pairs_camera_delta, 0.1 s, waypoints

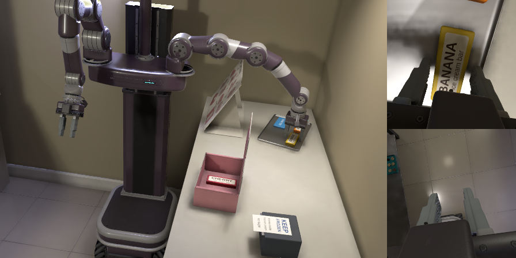R -500 19 1524, -14 99 -3, -99 -14 9, 35. L 470 36 1820, 0 80 60, 90 26 -35, 59. Base. Camera 1667, 8 -88 -46

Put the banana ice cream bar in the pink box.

R: position x=+0 y=+0 z=+0 rotation rx=+0.5 ry=+0.0 rz=+0.1 | L: position x=+1 y=+4 z=+4 rotation rx=-0.1 ry=-0.5 rz=-0.1 | base forward=+0 left=+0 turn_left=-0.1
